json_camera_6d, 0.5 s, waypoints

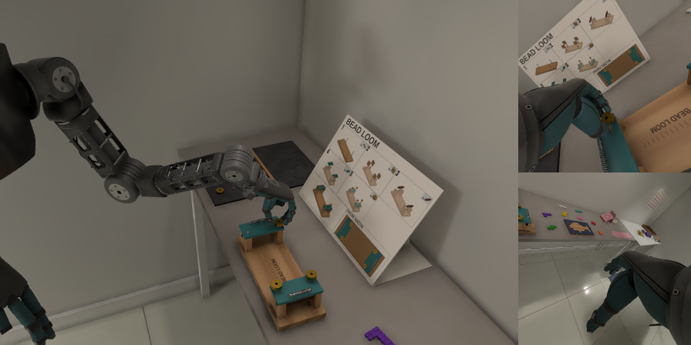R -369 226 677, -1 83 56, 85 30 -43, 96, tips 15 -12 123, 24 105 124, 6 106 125, -10 40 66. L 53 128 1181, 1 83 56, -94 19 -27, 19, tips 14 -29 124, 24 -63 125, 6 -62 125, -10 -43 56. Base. Camera 866, 0 -83 -56
{"right": {"position": [-0.369, 0.226, 0.677], "rotation": [0.522, -0.476, 0.708, 0.853, 0.296, -0.430], "gripper": 0.096, "thumb": [0.015, -0.012, 0.123], "index": [0.024, 0.105, 0.124], "middle": [0.006, 0.106, 0.125], "ring": [-0.010, 0.040, 0.066]}, "left": {"position": [0.053, 0.128, 1.181], "rotation": [0.329, 0.525, -0.785, -0.944, 0.191, -0.268], "gripper": 0.019, "thumb": [0.014, -0.029, 0.124], "index": [0.024, -0.063, 0.125], "middle": [0.006, -0.062, 0.125], "ring": [-0.010, -0.043, 0.056]}, "base": [0.000, 0.000, 0.000]}

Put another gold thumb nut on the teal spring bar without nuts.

{"right": {"position": [-0.369, 0.226, 0.676], "rotation": [0.522, -0.476, 0.708, 0.853, 0.296, -0.430], "gripper": 0.096, "thumb": [0.015, -0.012, 0.123], "index": [0.023, 0.106, 0.124], "middle": [0.006, 0.106, 0.125], "ring": [-0.010, 0.040, 0.066]}, "left": {"position": [0.052, 0.129, 1.179], "rotation": [0.328, 0.524, -0.786, -0.945, 0.190, -0.267], "gripper": 0.044, "thumb": [0.014, -0.017, 0.125], "index": [0.024, -0.075, 0.125], "middle": [0.006, -0.077, 0.125], "ring": [-0.010, -0.041, 0.063]}, "base": [0.000, 0.000, 0.001]}
